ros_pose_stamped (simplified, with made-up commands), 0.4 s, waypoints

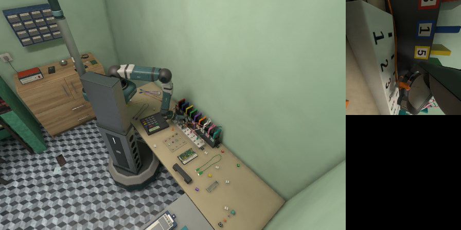R 179 -509 46, -34 -67 -66, 85 -53 10, 3, tips 13 34 106, 20 59 107, 7 45 62. Base. Camera -797 -754 1249, 64 24 -73, 37 -93 1
pose: {position: {x: 0.1791, y: -0.5090, z: 0.0462}, orientation: {x: 0.805, y: 0.425, z: -0.338, w: 0.238}}
gripper: {position: 0.0027}
thumb: {thumb_x: 0.0133, thumb_y: 0.0345, thumb_z: 0.1057}
index: {index_x: 0.0198, index_y: 0.0593, index_z: 0.1073}
middle: {middle_x: 0.0067, middle_y: 0.0451, middle_z: 0.0621}
base: {forward: 0.0000, left: 0.0000, turn_left: 0.000}

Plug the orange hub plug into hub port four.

pose: {position: {x: 0.1783, y: -0.5071, z: 0.0410}, orientation: {x: 0.803, y: 0.427, z: -0.341, w: 0.237}}
gripper: {position: 0.0000}
thumb: {thumb_x: 0.0183, thumb_y: 0.0496, thumb_z: 0.0976}
index: {index_x: 0.0212, index_y: 0.0445, index_z: 0.0983}
middle: {middle_x: 0.0067, middle_y: 0.0452, middle_z: 0.0624}
